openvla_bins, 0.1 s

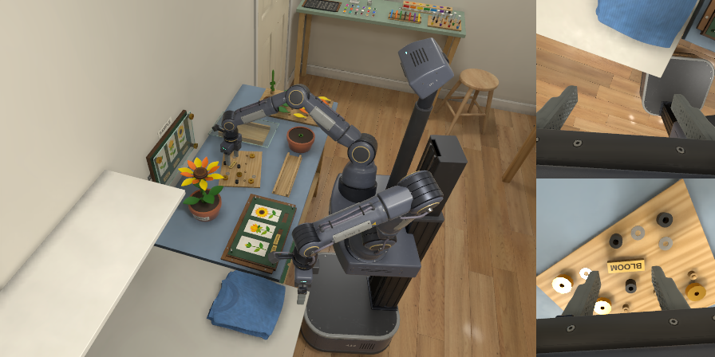R -168 -93 1861, -2 69 72, 49 -62 61, 59. L 97 315 1200, -2 69 72, 4 -72 69, 110. Base. Camera 1335, 2 -69 -72

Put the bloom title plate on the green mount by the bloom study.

128 131 131 128 128 128 137 128 128 128 128 128 128 255 128 128 128
